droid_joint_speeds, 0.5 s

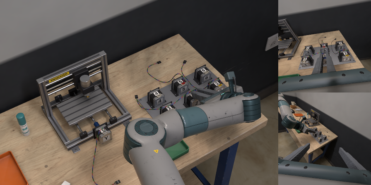R joints 0 60 43 115 -81 85 -30, 506 -501 255, 68 52 -52, 66 -74 12, 128. L joints 83 -9 -101 89 -152 92 103, 684 -190 78, 83 0 -56, 0 -100 0, 13. Torso joints 650. Camera -83 489 1236, 57 -34 -75, -53 -85 -2

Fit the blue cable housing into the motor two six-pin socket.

[0.00, 0.00, 0.00, 0.00, 0.00, 0.00, 0.00, 0.00, -0.01, 0.00, -0.01, -0.01, -0.01, -0.01, 0.00, 0.95, 0.000]
